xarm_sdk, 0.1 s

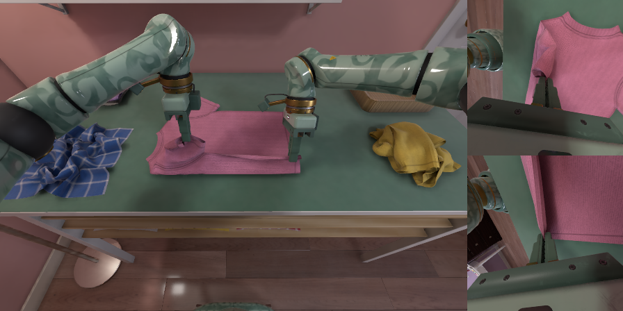R 498 -158 50, -44 0 -90, 90 0 -44, 3. L 530 121 96, -23 0 -97, 97 1 -23, 3. Base. Head 0 52. Camera 180 0 456, 62 0 -78, 0 -100 0
right.set_servo_cartesian([497.7, -157.8, 49.9, -153.6, 0.2, 89.9])
right.set_gripper_position(23)
left.set_servo_cartesian([529.7, 121.5, 96.5, -166.8, -0.3, 90.8])
left.set_gripper_position(23)
base.move(0.0, 0.0, 0.0)
head.move(-0.1, 51.7)

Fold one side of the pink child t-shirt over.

right.set_servo_cartesian([505.0, -157.9, 44.9, -150.0, 0.2, 90.0])
right.set_gripper_position(0)
left.set_servo_cartesian([552.5, 121.4, 84.8, -165.7, -0.3, 90.8])
left.set_gripper_position(44)
base.move(0.0, -0.1, 0.0)
